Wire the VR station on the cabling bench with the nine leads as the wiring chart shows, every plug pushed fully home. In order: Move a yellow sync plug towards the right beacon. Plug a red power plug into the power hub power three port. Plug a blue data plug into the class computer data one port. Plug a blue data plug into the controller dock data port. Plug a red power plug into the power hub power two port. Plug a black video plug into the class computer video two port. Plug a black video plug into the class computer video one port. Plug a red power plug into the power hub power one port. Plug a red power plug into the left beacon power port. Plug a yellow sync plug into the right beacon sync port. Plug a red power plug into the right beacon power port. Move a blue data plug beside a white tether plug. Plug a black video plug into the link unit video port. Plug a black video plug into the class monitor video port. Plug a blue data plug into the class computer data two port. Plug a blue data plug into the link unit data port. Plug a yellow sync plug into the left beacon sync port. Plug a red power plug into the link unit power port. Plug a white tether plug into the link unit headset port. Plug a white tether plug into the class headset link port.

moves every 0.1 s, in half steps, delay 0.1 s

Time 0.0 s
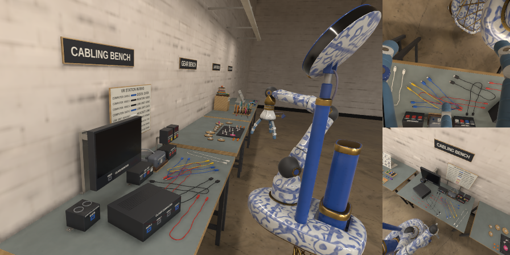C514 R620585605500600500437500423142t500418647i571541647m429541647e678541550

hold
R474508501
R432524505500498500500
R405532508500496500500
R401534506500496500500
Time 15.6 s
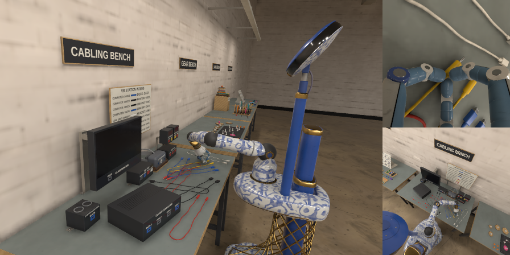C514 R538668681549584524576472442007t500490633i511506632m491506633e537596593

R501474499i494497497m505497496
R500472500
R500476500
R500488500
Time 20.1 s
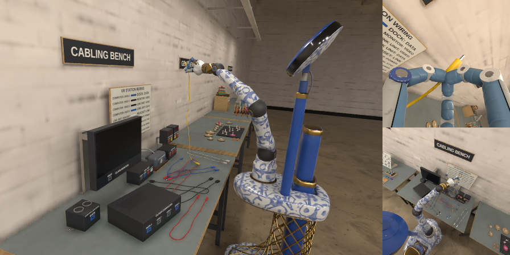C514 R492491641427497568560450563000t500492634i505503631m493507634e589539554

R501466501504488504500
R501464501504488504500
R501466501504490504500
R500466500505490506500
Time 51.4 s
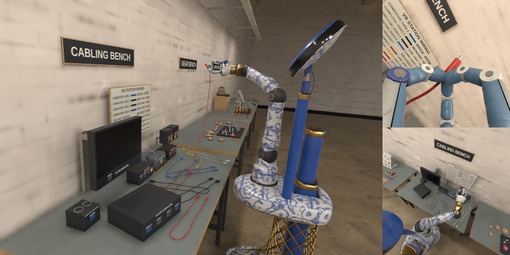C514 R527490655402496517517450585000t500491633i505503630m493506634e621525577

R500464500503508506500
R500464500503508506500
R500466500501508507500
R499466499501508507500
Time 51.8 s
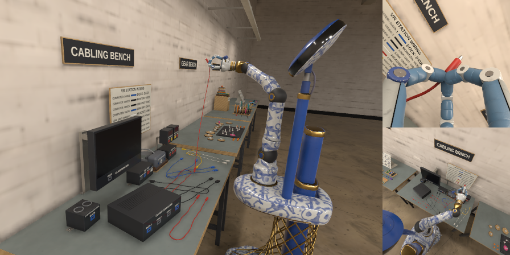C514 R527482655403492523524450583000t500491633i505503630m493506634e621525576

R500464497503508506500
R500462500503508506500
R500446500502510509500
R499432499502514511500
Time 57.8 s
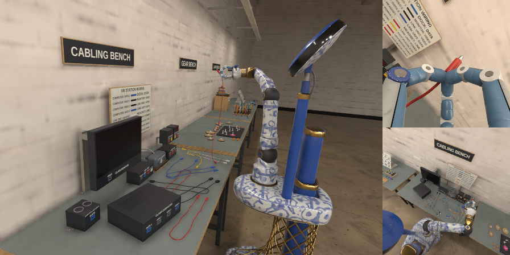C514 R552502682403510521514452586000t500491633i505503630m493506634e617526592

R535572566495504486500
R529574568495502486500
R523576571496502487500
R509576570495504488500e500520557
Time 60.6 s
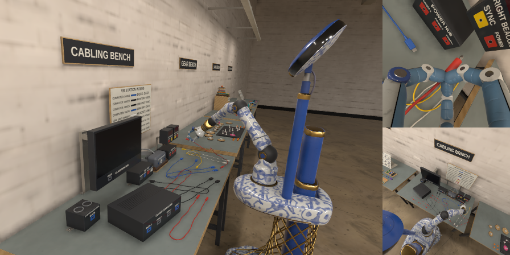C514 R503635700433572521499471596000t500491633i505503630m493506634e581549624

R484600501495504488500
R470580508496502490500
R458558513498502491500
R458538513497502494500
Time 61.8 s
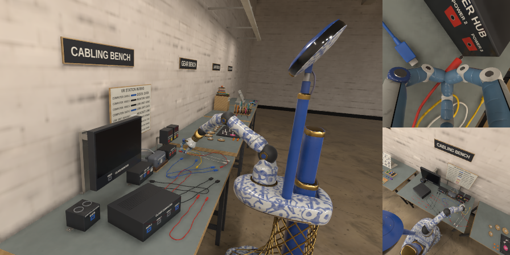C514 R490660703444581519499477597000t500491633i505503630m493506634e564572630

R483500505
hold
hold
hold
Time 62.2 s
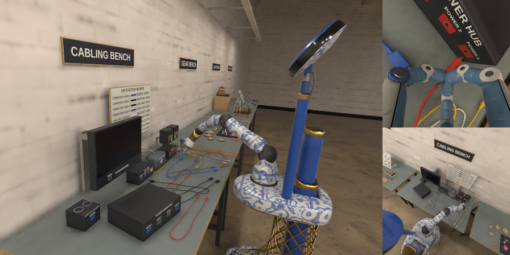C514 R487660704445581519500477597000t500491633i505503630m493506634e562574630

hold
R493500501499502499500
R487500504496502498500
R487500504
R490500504
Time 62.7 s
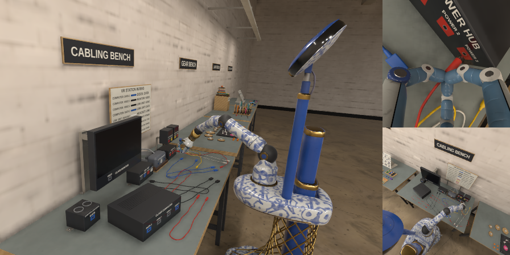C514 R486660704445582518500478598000t500491633i505503630m493506634e561576630

R490498504
R490498504
R491500502
hold
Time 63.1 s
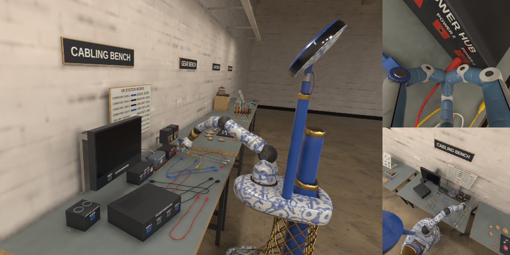C514 R485660705445582518500479598000t500491633i505503630m493506634e560578631

hold
R490500501
R486500502
R481498503
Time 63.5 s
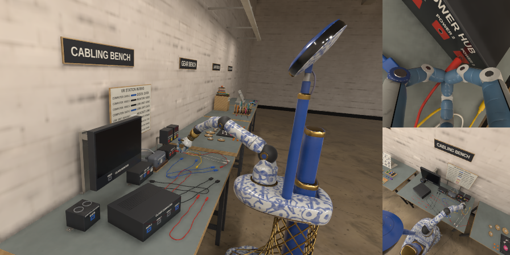C514 R484660705446582518500479598000t500491633i505503630m493506634e560579631

R480498505
hold
R489500502
hold
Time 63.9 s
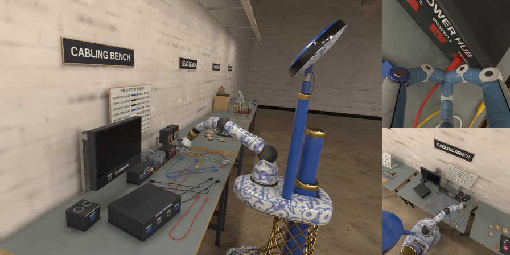C514 R483660705446582518500479598000t500491633i505503630m493505634e560580631

hold
R496500501
R501500499
R503500497
hold
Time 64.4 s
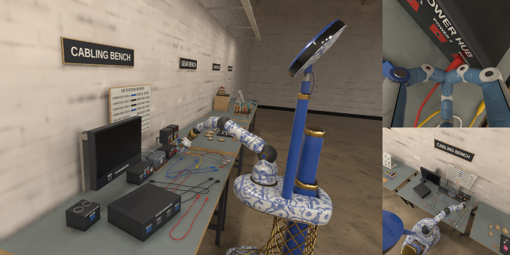C514 R483660705445582518500478598000t500491633i505503630m493506634e560579631

hold
R499500501
R494498503t500516486i483490482m521486476
R497498503t500501495i498499495m505496491
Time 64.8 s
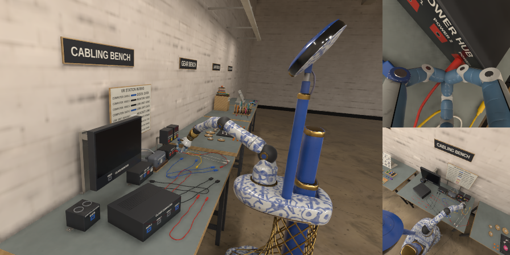C514 R483660705445582518500479598000t500491633i505503630m493506634e560579631

R500494500t500490500i511506502m492503498
R514476495t500489501i513508503m489505499
R532450488t500490501i511507504m488505501
R548432484t500496500m494503501
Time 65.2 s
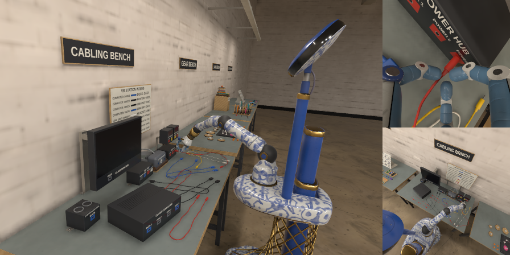C514 R485656704445582518500478598018t500482633i514508632m486508632e561577630

R558420480m499501500
R564414478t500501500m501500500e535420461
R565416477
R559426479
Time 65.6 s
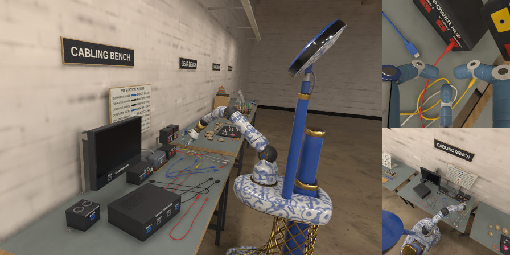C514 R498638700445581519501478598024t500480633i517510633m482510632e568559624

R552436483
R540450485
R528466489
R513482496
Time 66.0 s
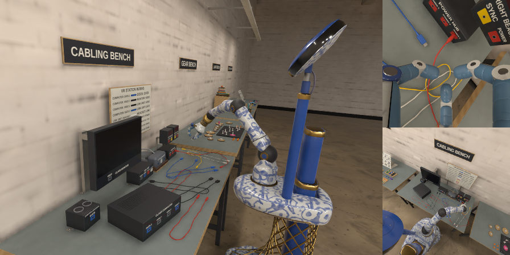C514 R508626697445581519501478598024t500480633i517510633m483510632e576548617

hold
hold
hold
hold
R497494500503500500500
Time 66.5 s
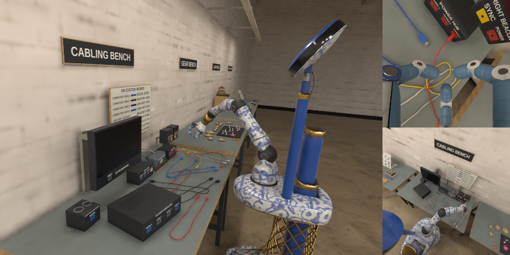C514 R509625697445582518500478598024t500480633i517510633m483510632e577547616

R486482502508502503500
R470462503516502509500
R457442503526504514500
R450422502533506519500
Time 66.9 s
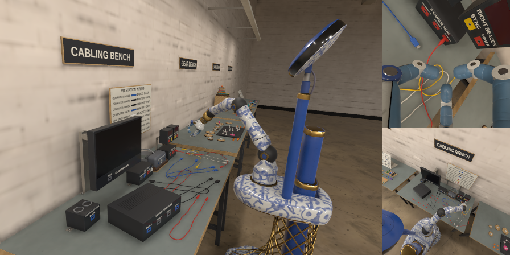C514 R504619697442577526503470595024t500480633i517510633m483510632e578545614

R448408499537512523500
R452402500538520528500
R463400498537528529500
R482410498530536527500
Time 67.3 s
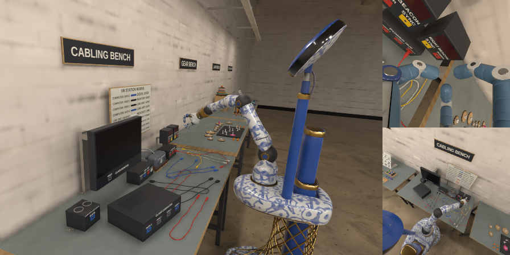C514 R493598698434555551521448583024t500480633i517510633m483510632e581539606

R502450509513550526500e504490475
R520496520494564529500e489504494
R535536515479570527500e483510505
R548558497471572521500e481512506
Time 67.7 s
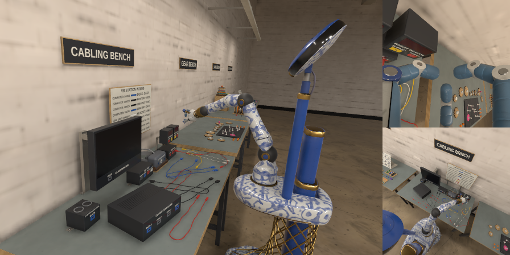C514 R495590701451541577561453564024t500480633i518510633m483510632e583537601

R557578471463568509500
R558592445456562502500
R555596426453556496500
R547588415454546490500
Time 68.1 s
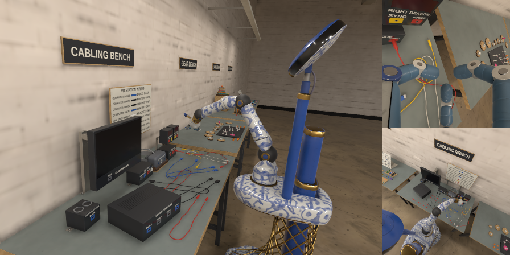C514 R509608693487561578588472537024t500480633i518510633m483510632e580539602

R537572413457536488500
R530554422464528490500
R519538440471520491500
R510522464481512493500
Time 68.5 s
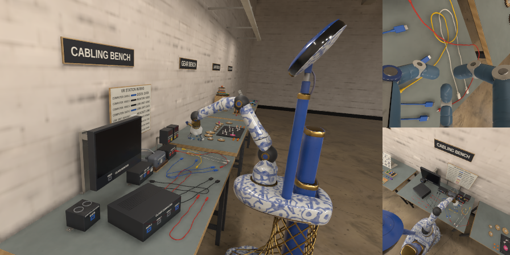C514 R517623675509581558594473522024t500480633i518510633m483510632e578540602

R505510488
hold
hold
R499522499
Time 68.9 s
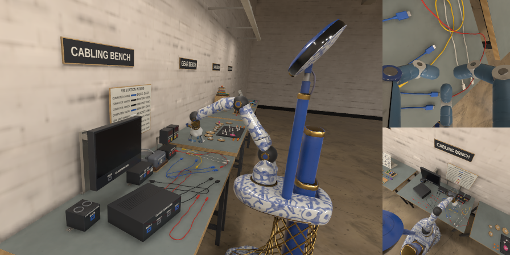C514 R518625672513584553594472521024t500480633i518510633m483510632e577541603

R499544496
R499562496
R499572496
R500580494
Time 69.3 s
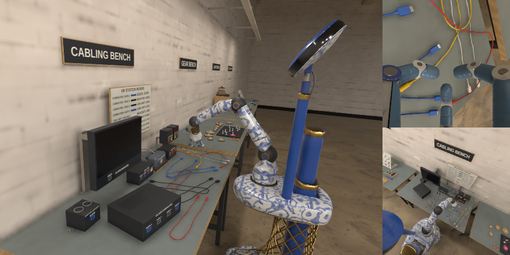C514 R518635671513584553594472521024t500480633i518510633m483510632e574543604

R499578496
R499570499e469526504
R501560501e473524503
R503544506
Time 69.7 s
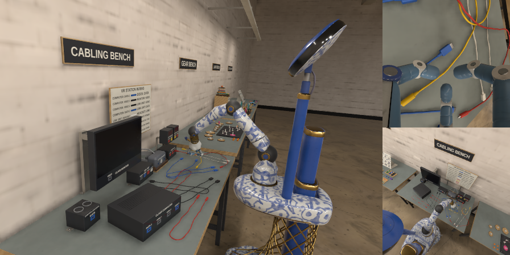C514 R518652671513584553594472520024t500480633i518510633m483510632e567549606

R504530507
R503514506
R501504501
hold
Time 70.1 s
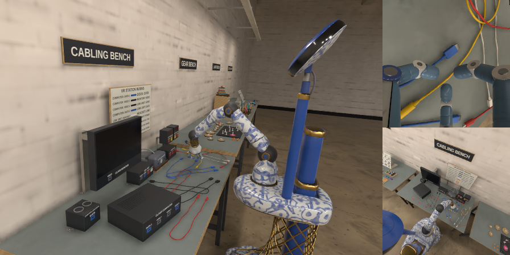C514 R518657672513584553594472521024t500480633i518510633m483510632e564552607

hold
R500506508
R500514518500502500500
R501520528
R501522531500504500500
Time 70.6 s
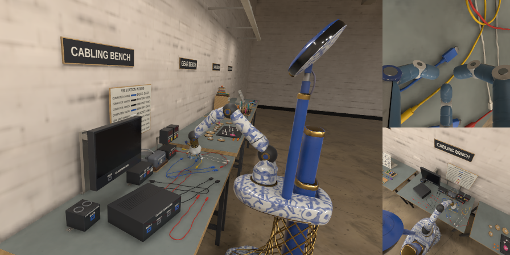C514 R518659675513584553594472520024t500480633i518510633m483510632e563554609

R500524527
R499524520
R499520511501500501500
R500516503
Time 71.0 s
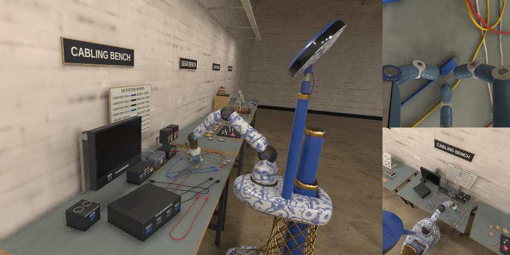C514 R518665680515584553594472518024t500480633i518510633m483510632e561559613

R501514499
R501516499
R500514500
R500510500
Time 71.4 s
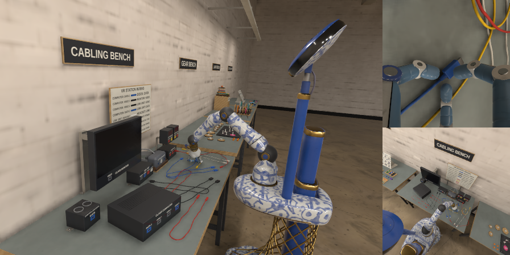C514 R518668680514584553595473518023t500481632i518510633m483510632e560560613

R500510500
R501510501t500498501
Rm499499501
Rt500497502
Rt500501501i497499500m501498501
R501506501500500497500t500504501i495497500m503497501
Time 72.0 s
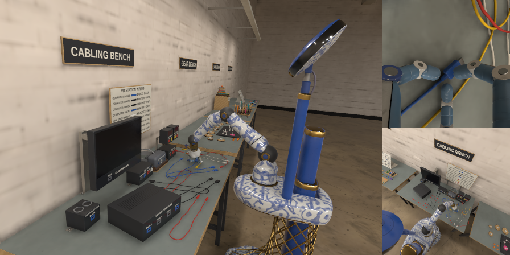C514 R518668680513584553595474518023t500482632i518510633m484511632e560561614

R501502501
Rt500504500i495497500m504496500
Rt500504500i495497500m504497500
Rt500504500i495497500m504497500
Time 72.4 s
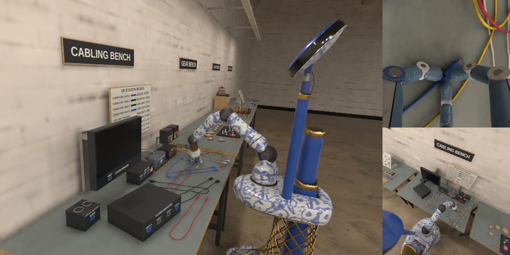C514 R518668680514584552595473518014t500486632i513507633m487508633e560561614

Rt500504500i495497500m505497500
Rt500499500i499500499m501499499
Rt500502498i496498497m504498497
R501496501t500503497i495497496m505497495
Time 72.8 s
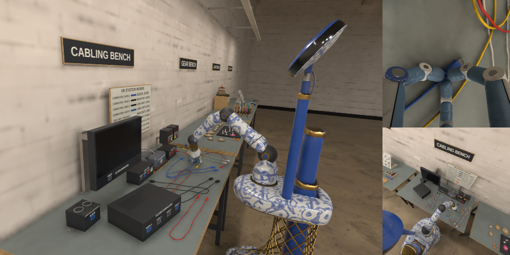C514 R518668680514584553594473518008t500488633i510505634m489506634e560561614

R500486500
R500478500t500503498i496498498m505497497
R500474500
R500474500
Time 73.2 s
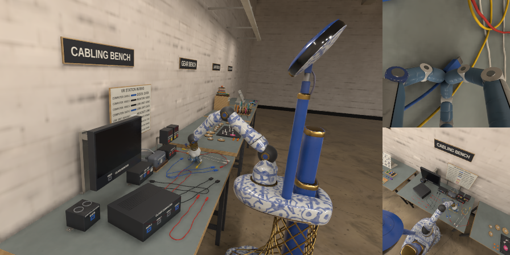C514 R518666680514584553594472518003t500489632i506503630m491506632e561559613

R500476500t500503499
R500486500
hold
hold
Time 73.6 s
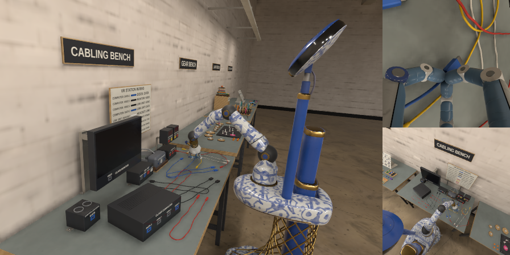C514 R518661680514584553594472518002t500490632i506503630m492506632e563557613

R500472500
R501444501t500507495i492496494m510494492
R508420503507496499500t500508494i491495493m511493491
R514406506513492496500t500509494i491495493e532452466
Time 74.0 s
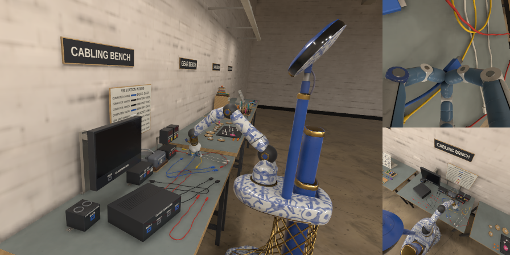C514 R518655680514584553594473518002t500490632i505503630m492506632e565554612

R519402510516490497500i491495493m512492490e536452462
R526404514517488495500t500510493i490494492m513491489e542454465
R532404517517488495500m514491489
R532404517519490497500t500511493i489493491m514490488
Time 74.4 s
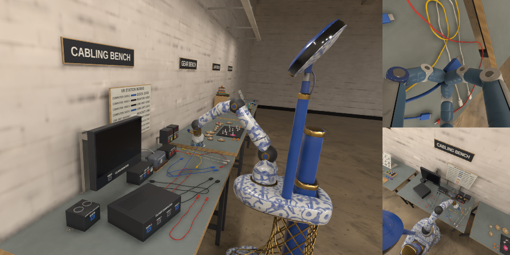C514 R522634683511577563592468522001t500490632i505503630m492506632e574543605

R533406519519488497500t500511492i488493490m515490487
R533406519519488497500t500512491i487493489m516490486
R534406517519488497500t500513491i486492488m517489485
R533406516519488497500t500513490m517489484
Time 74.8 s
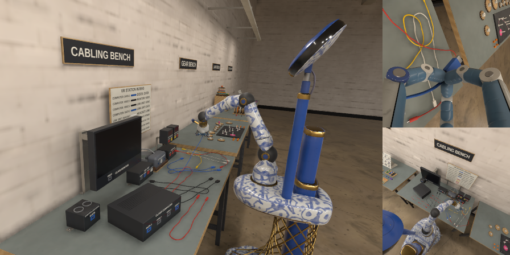C514 R530612687506567574589463526001t500490632i505503630m492506633e586534598

R529404517520488498500t500514490i485491487m518488484
R526404514518490500500t500515489i484491486m519488483
R521400511518490500500i484491485m519488482
R515398508518488500500t500516487i483490483m520487480
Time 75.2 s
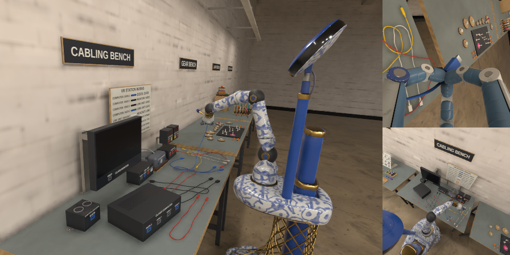C514 R536591691499556583587459529000t500491633i504503631m492506633e598529592

R511400506518488500500
R510400505520488501500t500517486i482489482m521486478
R508400503520488501500
R507398502518488502500
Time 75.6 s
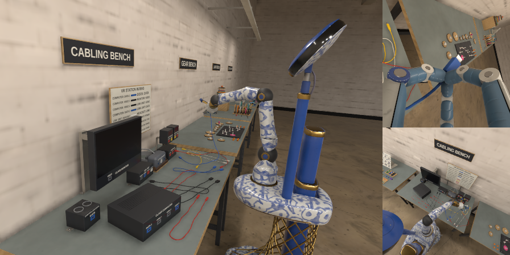C514 R538568692491544589584455531000t500491633i504503631m492506633e607526587

R504398502518488502500
R503400500520488504500
R501398501520488504500i481489481m522486478
R501398501520488504500t500518485i480488480m523485476
